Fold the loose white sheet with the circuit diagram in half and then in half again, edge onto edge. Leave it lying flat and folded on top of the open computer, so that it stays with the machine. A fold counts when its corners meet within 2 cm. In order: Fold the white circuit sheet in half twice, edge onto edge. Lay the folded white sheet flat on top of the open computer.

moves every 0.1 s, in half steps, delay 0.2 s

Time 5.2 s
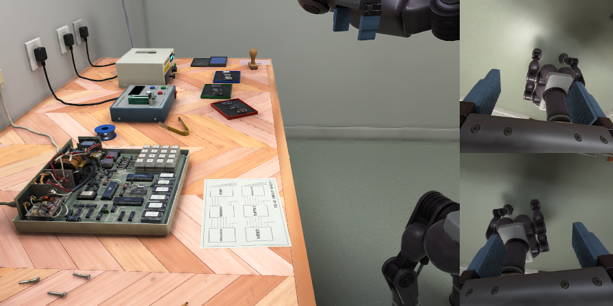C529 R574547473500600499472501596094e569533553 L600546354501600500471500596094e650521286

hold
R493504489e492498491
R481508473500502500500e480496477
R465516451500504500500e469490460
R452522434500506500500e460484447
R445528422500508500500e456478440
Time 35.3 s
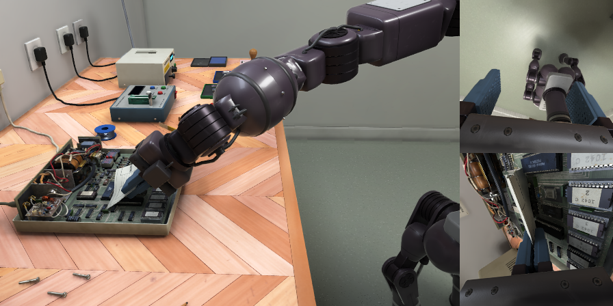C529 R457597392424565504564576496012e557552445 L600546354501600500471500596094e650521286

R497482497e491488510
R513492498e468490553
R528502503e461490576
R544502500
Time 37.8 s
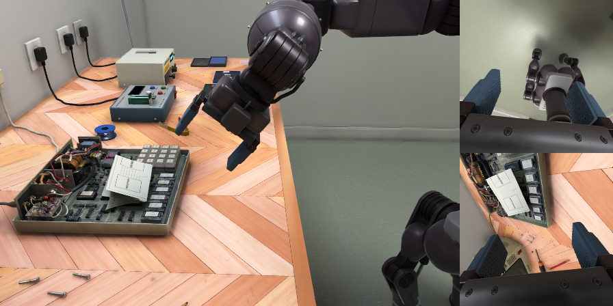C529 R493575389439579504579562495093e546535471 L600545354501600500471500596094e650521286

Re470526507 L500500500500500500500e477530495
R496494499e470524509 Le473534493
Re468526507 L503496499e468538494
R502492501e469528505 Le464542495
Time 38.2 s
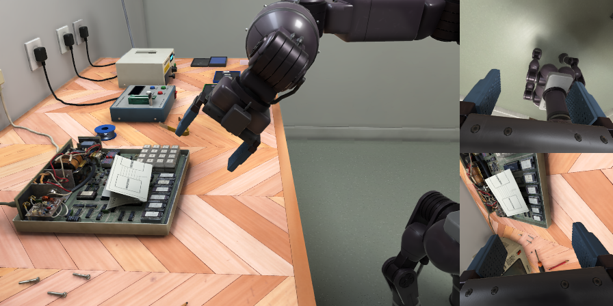C529 R492576389439579504579561495093e541540473 L600546354501600500471500596094e646526285

Re472534503 L498502499e457544497
R498500499e474532502 Le456542499
R501496498e477528499 L502500501e460536500
R500500500e482524498 Le466532500
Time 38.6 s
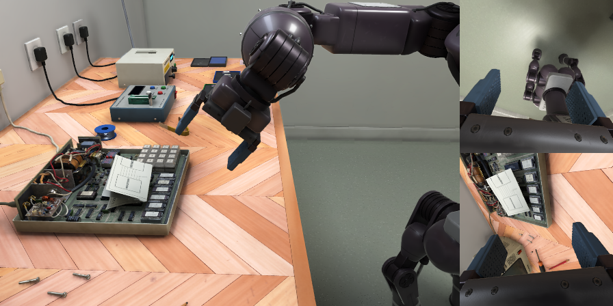C529 R492576390439579503579561495093e535546474 L600546354500600500471500596094e638535284

Re487522500 L498504499e472526502
R500502500e492514499 Le480516502
hold
R500502500
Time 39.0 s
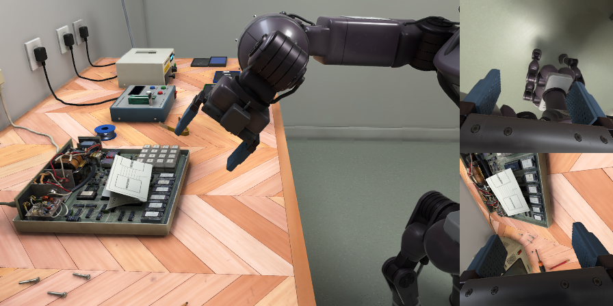C529 R492575390438579503579562495093e532551474 L600546354500600500472500596094e633540284

hold
hold
hold
R489502501506492500500
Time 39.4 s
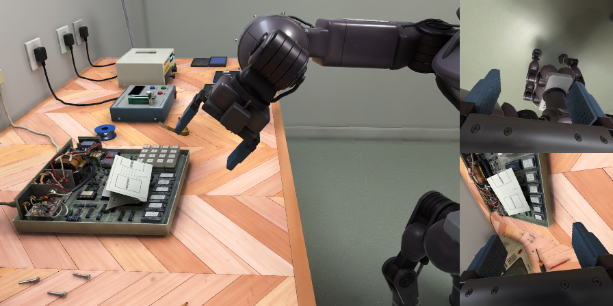C529 R492575390438579503578562495093e532551474 L600545354500600500472500596094e633540284

R479500501511480497500
R465500504518468497500
R456502507524462497497
R451506509527456496500
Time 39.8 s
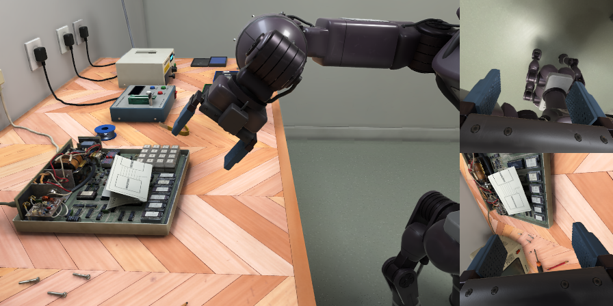C529 R490575390439579502579561506093e532550474 L600546354500600500472500596094e633540284

R448510511527454496500
R447514514528452497500
R447518514528452497497
R447518514528452497500
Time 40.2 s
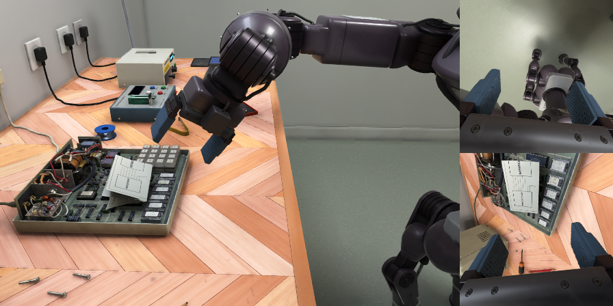C529 R480576392441580498573555540090e532549475 L600546354500600500472500596094e633540284

R448522517528452497500
R450524518528452497500
R452528518529452495496
R455528517529452495500
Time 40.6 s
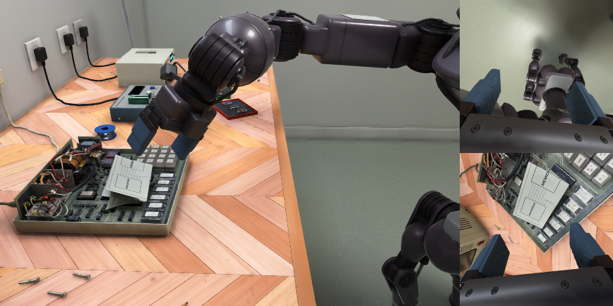C529 R469580395444582495555542572087e532549475 L600546354500600500472500596094e633540284

R458530514528452497500
R460530512528452497500
R464530514528452497497
R469526511527452496500
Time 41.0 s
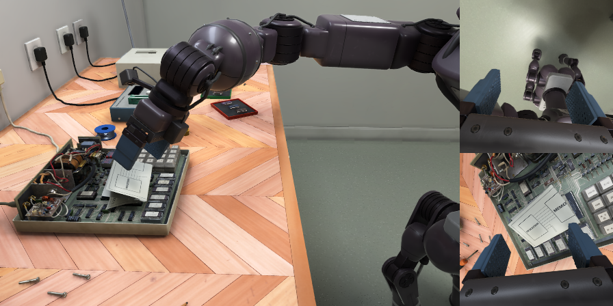C529 R460586398448585494528524593083e532551472 L600546354500600500472500596094e633540284

R477526507527456496500
R482520505521464499500
R489516501515472499500
R493508502509486499500
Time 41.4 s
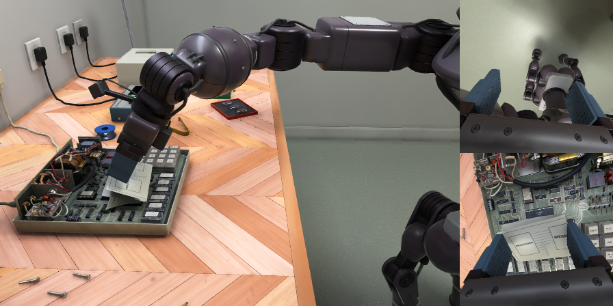C529 R454592400452588494497505600080e533553468 L600546354500600500472500596094e633540284

hold
hold
hold
R503494497504500501500
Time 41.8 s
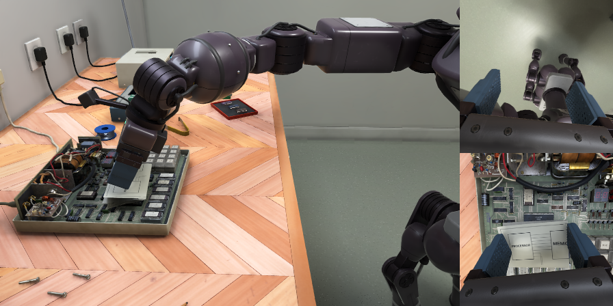C529 R453593400453588495488500599080e533554467 L600546354500600500472500596094e633540284

R504490493508500502500
R509492486510500501500
R509502486508500501500
R507512490506500500500
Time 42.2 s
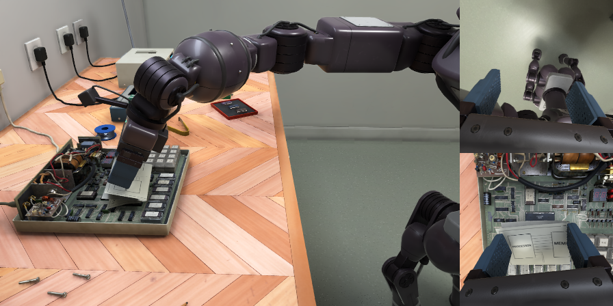C529 R454592399453588498488496599080e534553464 L600546354500600500472500596094e633540284

R503518497
R500520500
R500518500
R500512500
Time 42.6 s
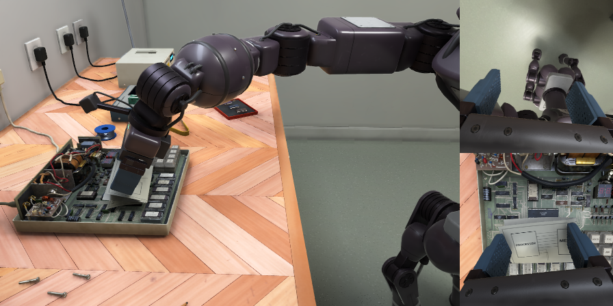C529 R455595397453588501488493599080e534554462 L600546354500600500472500596094e633540284

hold
hold
hold
hold
R500504500
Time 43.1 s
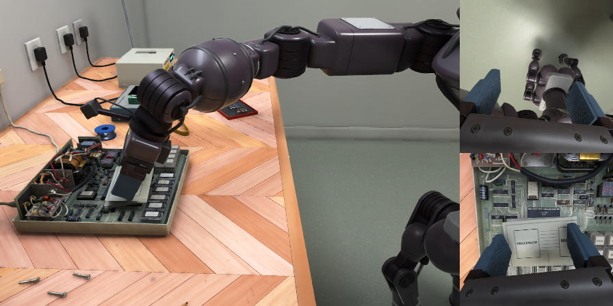C529 R455596397453588501488493599080e534555462 L600546354500600500472500596094e633540284

R500508500
R500508500
R500506500
R500504500
hold
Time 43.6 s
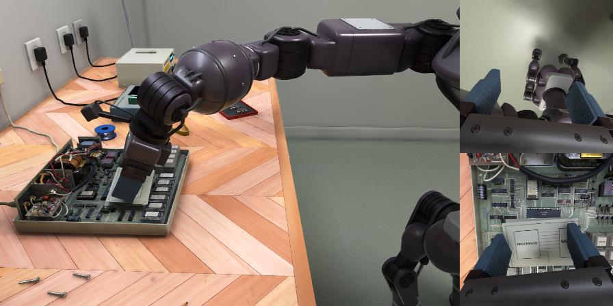C529 R455597397453588501488493599080e534555462 L600546354500600500472500596094e633540284

hold
hold
hold
R499502502496500501491
R499504504492500499490
